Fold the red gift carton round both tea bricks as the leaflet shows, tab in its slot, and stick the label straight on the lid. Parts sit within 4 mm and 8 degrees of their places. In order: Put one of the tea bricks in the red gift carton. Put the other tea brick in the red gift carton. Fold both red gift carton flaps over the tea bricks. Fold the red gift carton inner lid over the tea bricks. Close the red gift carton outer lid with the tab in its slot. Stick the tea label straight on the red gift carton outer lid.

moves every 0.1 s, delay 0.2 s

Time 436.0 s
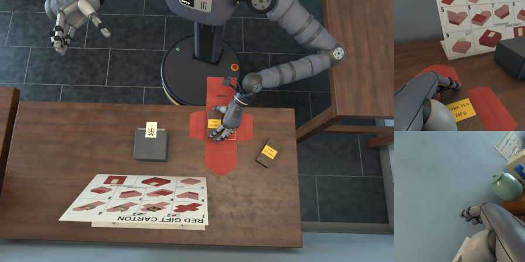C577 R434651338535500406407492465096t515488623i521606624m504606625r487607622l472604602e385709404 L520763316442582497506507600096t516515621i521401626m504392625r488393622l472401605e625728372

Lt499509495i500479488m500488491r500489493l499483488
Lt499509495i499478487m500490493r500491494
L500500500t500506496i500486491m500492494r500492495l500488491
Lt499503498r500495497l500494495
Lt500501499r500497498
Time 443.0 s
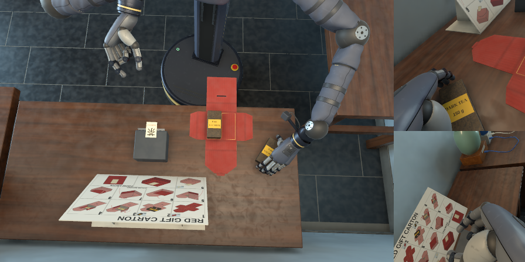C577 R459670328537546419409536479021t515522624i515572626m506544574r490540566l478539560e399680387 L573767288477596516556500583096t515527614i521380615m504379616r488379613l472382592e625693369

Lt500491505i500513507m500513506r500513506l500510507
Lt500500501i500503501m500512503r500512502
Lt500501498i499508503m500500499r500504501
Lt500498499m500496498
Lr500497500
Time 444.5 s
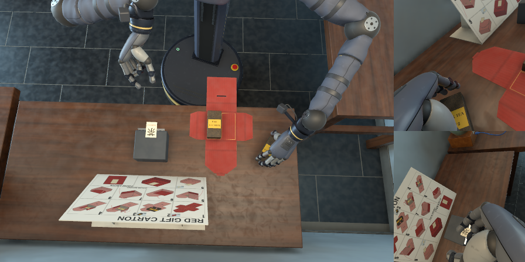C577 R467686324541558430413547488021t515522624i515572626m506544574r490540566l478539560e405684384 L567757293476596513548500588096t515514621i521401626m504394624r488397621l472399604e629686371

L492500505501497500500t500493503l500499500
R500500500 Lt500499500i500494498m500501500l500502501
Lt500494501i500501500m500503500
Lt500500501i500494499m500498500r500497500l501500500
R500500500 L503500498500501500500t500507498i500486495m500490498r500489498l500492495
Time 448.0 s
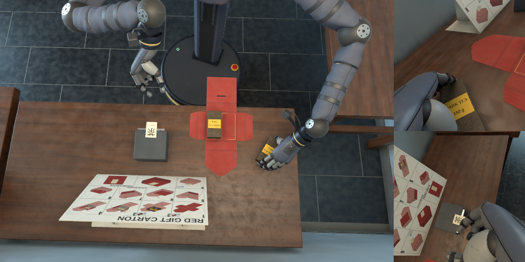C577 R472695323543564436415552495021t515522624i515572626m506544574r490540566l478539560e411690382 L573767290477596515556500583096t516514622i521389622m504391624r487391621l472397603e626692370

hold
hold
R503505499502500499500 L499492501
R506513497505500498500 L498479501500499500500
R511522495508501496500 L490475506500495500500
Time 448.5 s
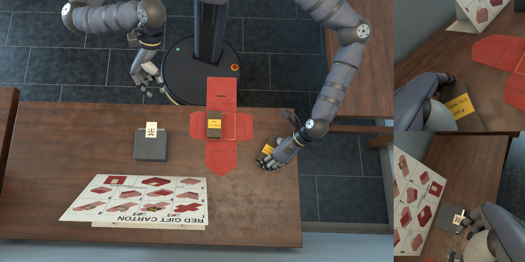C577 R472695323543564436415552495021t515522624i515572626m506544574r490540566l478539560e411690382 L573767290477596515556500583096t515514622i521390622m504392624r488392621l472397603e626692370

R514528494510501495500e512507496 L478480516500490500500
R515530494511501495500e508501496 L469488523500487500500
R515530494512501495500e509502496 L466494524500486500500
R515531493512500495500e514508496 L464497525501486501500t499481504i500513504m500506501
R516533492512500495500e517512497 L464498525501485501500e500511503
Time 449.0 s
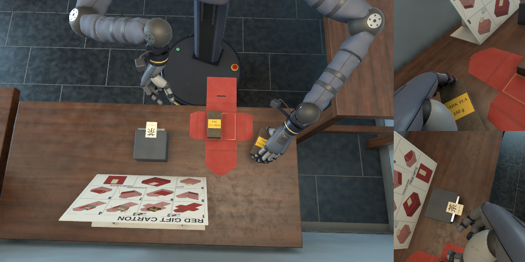C577 R479709320547570447419559506021t515522624i515572626m506544574r490540566l478539560e415693380 L563758297476596511543500590096t515514622i521390622m504392624r488391621l472397603e630684372

R517534492512501494500e518513497 L464498525500484500500
R517534493513501494500 L463498526500484500500
R516533493512501495500 L465499524500485500500
R515531493511501495500 L468504521500486500500
R513527494510501496500 L476510515500489500500
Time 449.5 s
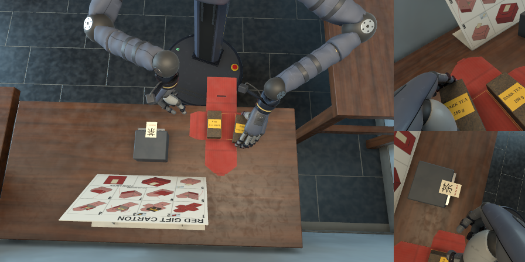C577 R487725316554575462425563520021t515522624i515572626m506544574r490540566l478539560e424699378 L546757309473596506519499598096t515514622i522390622m504392624r488391621l472397603e629690373

R510521495508500497500 L487517508
R507514497505500498500 L496516503500499500500
L500508501
hold
R499499501 Lt499482504i499512504r500505501
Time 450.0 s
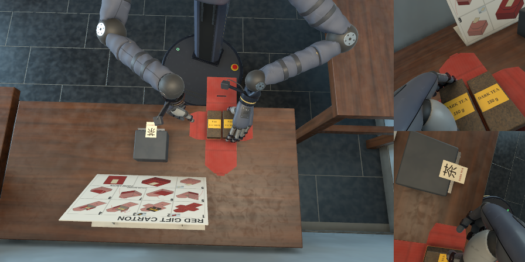C577 R494739314559577474430564532021t515522624i515572626m506544574r490540566l478539560e433702377 L535763315472596501503500600096t515514622i522390622m504392624r488391621l472397603e623703373

hold
hold
L499504500t499482504r501503501
L497508501500501500500
L497508502
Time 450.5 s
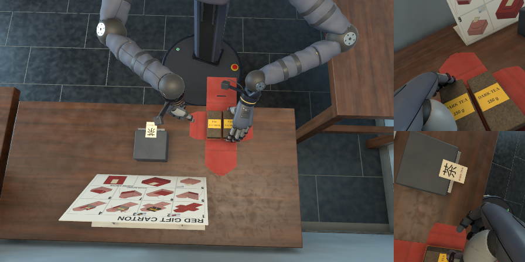C577 R494739314559577474430564531021t515522624i515572626m506544574r490540566l478539560e434702377 L535763315472596501504500600096t515515622i521390622m504392624r487392620l472397603e623703373

L499506501
hold
hold
hold
Lt499487503i499509503m500505501r500503501
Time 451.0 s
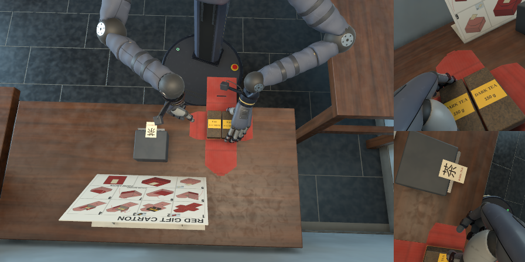C577 R494739314559577474430564531021t515522624i515572626m506544574r490540566l478539560e434702377 L535766316472596501504500600096t515515622i521390622m504392624r488392620l472397603e622705374

Lt500496501i500503501m500502500r500501500
Lt500501500i500499500m500499500r500499500l500499500
L500500500t500503499i500498499m500498499r500498499l500498499
L500499500500500500500t500504498i500498498m500497498r500497498l500497498
L500497500t500503498i500495497m500496497r500495497l500496498
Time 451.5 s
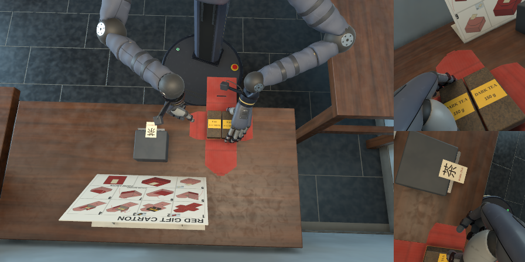C577 R494739314559577474430564531021t515522624i515572626m506544574r490540566l478539560e433702377 L535766316472596501504500600096t515517621i522387621m504391624r488391620l472397603e622705374

R500502500 L500484500t500507495i500493495m500493495r500492495l501491494
R501504500 L500471500499501501500t499506496i499496497m500493496
R501506500 L503469500495505503500t497503497
R502507501 L507475500491510504500t500501499r500498499l499495496
R502508501 L508484500489512506500
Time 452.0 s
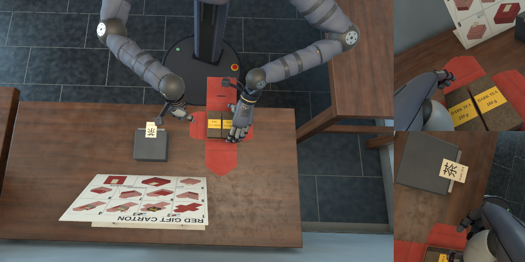C577 R494740314559577474430564531021t515522624i515572626m506544574r490540566l478539560e434703377 L535758316471596500506502600096t515524616i521382617m504383618r488382615l473388597e623702373

R502508500 L508491499488513507500
R502510500 L509495499488513506500
R502511500 L509495499488513506500
R502511500 L509496499488513507500
R502511500 L508496499488513507500
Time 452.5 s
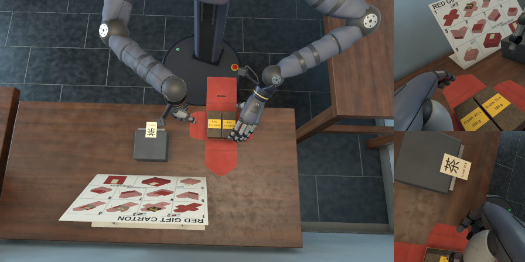C577 R495745314559577474430564531021t515522624i515572626m506544574r490540566l478539560e435705378 L539751315460591488527524593096t515525616i521382617m504382618r488381614l472384594e632689378

R502511500e500502501 L507496500488513507500e505508520
R502511500 L507497500488513507500
R501511500 L509498499488513506500
R501511501 L511498498488513506500
R500509501 L511497498488513506500
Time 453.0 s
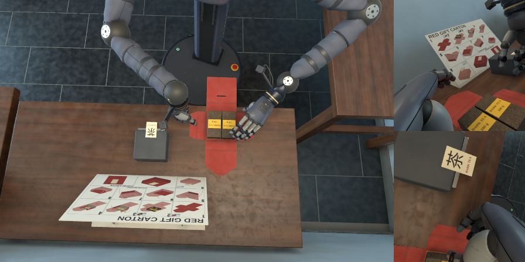C577 R496751314559577474430564531021t515522624i515572626m506544574r490540566l478539560e436706378 L543749314445581480543548576096t515525616i521382617m504382618r488381614l472384594e635690388

R500509500 L510497499488513506500
R500509500 L508496499487513507500
R500509500 L508496498487513507500
R500508500 L508496498488513507500e481525498
R500508500 L508496498488513507500e483520492
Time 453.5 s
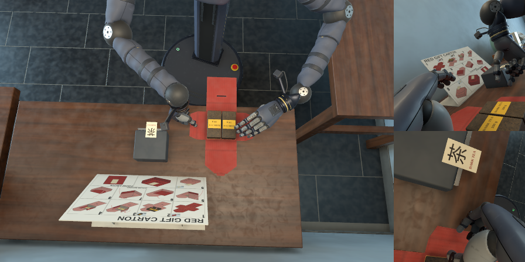C577 R497756314559577474430564531021t515522624i515572626m506544574r490540566l478539560e437709379 L547747313433571477552566554096t515525616i521382617m504382618r488381614l472384594e628712403

R499507500 L508497498488513506500e485516487
R499507500 L508498498488513506500
R499507500 L508502497489513506500
R499506500 L507508497490512506500
R499505500 L505516498493508504500
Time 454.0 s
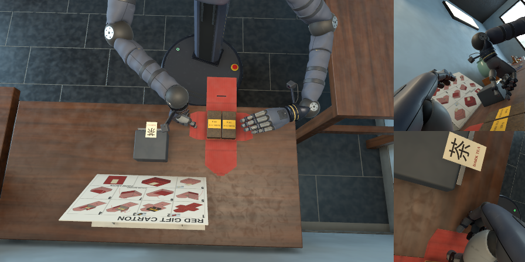C577 R496760314559577474430564531021t515522624i515572626m506544574r490540566l478539560e437710380 L552745312419555481552583521096t515525616i521382617m504382618r488381614l472384594e619723399

R500504500 L501522500
R500503501 L500516501
hold
hold
hold
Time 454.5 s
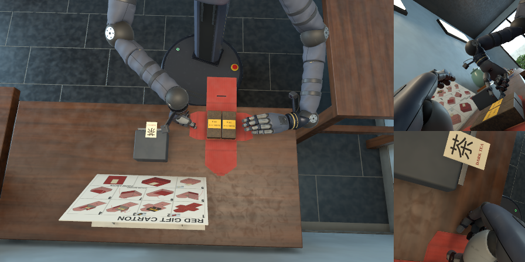C577 R496762314559577474430564531021t515522624i515572626m506544574r490540566l478539560e437711381 L553752311415550484549587509096t515525616i521382617m504382618r488381614l472384594e612727392

R500502500e498497499 L499502500
R501505500e497495498 L498504500
R501506500e498496498 L497505500
R502506500e500497498 L498505500
R504505500e502496498 L497504501
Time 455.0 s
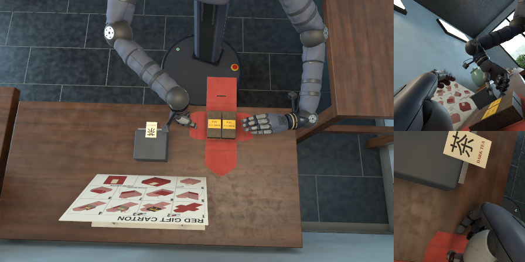C577 R497764314559577474430564531020t515522624i515571626m506544574r490540566l478539560e437710380 L553753311415550484549587509096t515525616i521382617m504382618r488381614l472384594e612727391

R507503499e503495497 L495503501
R509502499i499504500e504495496 L493503500
R508502499i499505500e503495497 L493503500
R507502500i498505501e503495497 L494503500
R508503500i498504501e502496498 L494503500
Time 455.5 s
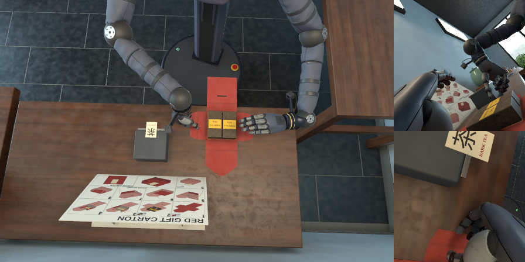C577 R498765314558577474430564531019t515522624i516568625m506544574r490540566l478539560e437708379 L551754312415550484550586509096t515524616i521382617m504382618r488381614l472384594e611728391

R508502500i498504501e502495497 L494503500t501500500
R507501501e500495497 Lt501499500
R506501501i498502501e499495498
R505500501e499495498
R505499501e499495498 Lt502498501
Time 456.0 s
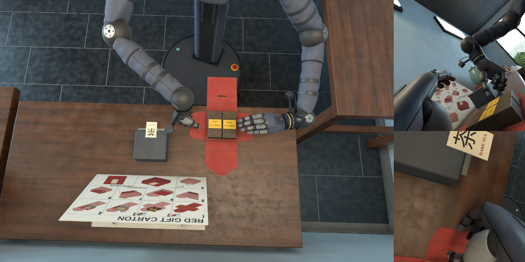C577 R500764313557578473429563531022t515522624i516574625m506544574r490540566l478539560e437704377 L550754311416552485551585509096t514526615i521382617m504382618r488381614l472384594e611728391

R505499502i498498500e499495498
R504498501
R504497501i499495499 Lt502498501
R504496501i500492499
R504495500i500490498 Lt502498501
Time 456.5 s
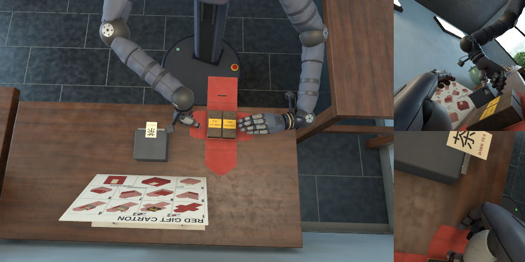C577 R500763314558577474429563531024t515522624i514578626m506544574r490540566l478539560e437701375 L550754311416552484551585509096t515525615i521382617m504382618r488381614l472384594e611728391

R506494500i500489498 Lt502497501
R508493500i501488498
R511494500i501488498 L498503500
R512495500i501488498 L501502500t503497502
R513496499499500496500i501489499 L504502500
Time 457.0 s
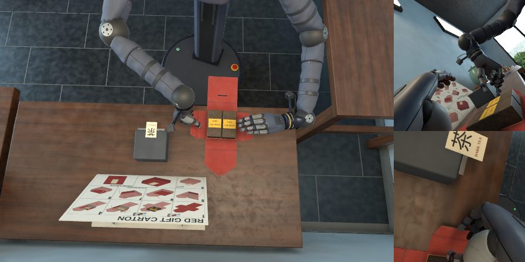C577 R501760314557578474429563532023t515522624i514575625m506544574r490540566l478539560e437700375 L550754311416552485551585509096t514525615i521382617m504382618r488381614l472384594e611728391

R514498499498500494500 L506501500
R516501500497500492500i500502501 L505500500
R517505501496500491500i500506501 L503498501t501502499
R512509501497500494500i500506501
R505510500 Lt498502499
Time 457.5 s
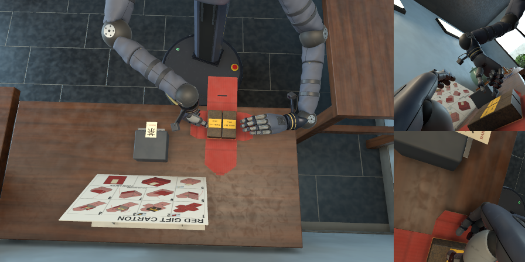C577 R509759314564571472435570529018t515522624i515566625m506544574r490540566l478539560e438701375 L552754311415550485549586509096t517521617i521382617m504382618r488381614l472384594e611728391

R501507500 Lt498502499
hold
hold
hold
R500504502500501500500 L500502500500501500500
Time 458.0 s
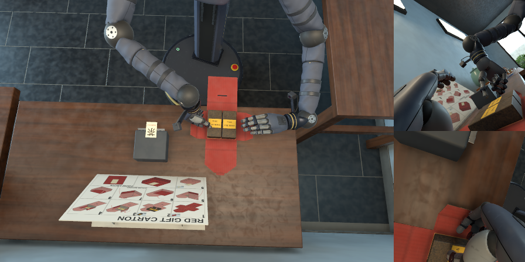C577 R511762314567568471438573528020t515522624i515571625m506544574r490540566l478539560e439704376 L553754312415550484549587509096t516524616i521382617m504382618r488381614l472384594e611727391

R501509503 L501503500500502500500
R501510502500501500500 L500502500
R501509500 L497502500t499502499
R500507500i499503500 L495502500t499503499
Ri499506501 L493502500
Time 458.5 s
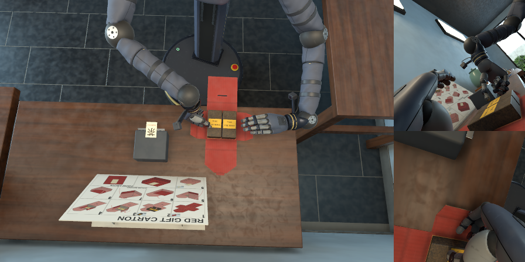C577 R511764314566568470438573529019t515522624i516568625m506544574r490540566l478539560e439705377 L553754312415550486550586508096t516523617i521382617m504382618r488381614l472384594e611727390

Ri499508501 L492502500
Ri499510502 L492502500t500502498
Ri498511502 L494503500
Ri498512502
Ri498513502 L496500500t502500500
